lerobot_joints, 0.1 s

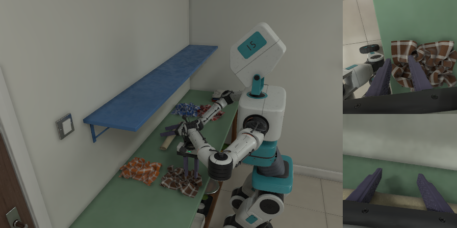R joints 63 38 -98 90 -15 -54 -74, 674 -191 30, 94 0 -34, 0 -100 0, 80. L joints 102 77 -101 133 92 -89 -34, 321 303 118, 0 0 -100, 100 0 0, 38. Torso joints 323. Base. Camera -15 1346 999, 34 -83 -44, -93 -36 -4
{"right_j1.pos": 62.8, "right_j2.pos": 37.6, "right_j3.pos": -98.4, "right_j4.pos": 90.1, "right_j5.pos": -14.8, "right_j6.pos": -54.5, "right_j7.pos": -74.3, "right_grip.pos": 63, "left_j1.pos": 102.1, "left_j2.pos": 77.2, "left_j3.pos": -101.0, "left_j4.pos": 133.3, "left_j5.pos": 92.5, "left_j6.pos": -88.8, "left_j7.pos": -34.0, "left_grip.pos": 30, "t1.pos": 323.4, "forward.pos": 0.0, "left.pos": 0.0, "turn_left.pos": 0.0}

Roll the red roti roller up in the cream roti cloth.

{"right_j1.pos": 62.2, "right_j2.pos": 37.1, "right_j3.pos": -98.5, "right_j4.pos": 88.9, "right_j5.pos": -15.7, "right_j6.pos": -53.8, "right_j7.pos": -73.4, "right_grip.pos": 63, "left_j1.pos": 102.1, "left_j2.pos": 77.0, "left_j3.pos": -101.0, "left_j4.pos": 133.1, "left_j5.pos": 92.6, "left_j6.pos": -88.8, "left_j7.pos": -34.0, "left_grip.pos": 30, "t1.pos": 323.0, "forward.pos": -0.1, "left.pos": -0.1, "turn_left.pos": 0.0}
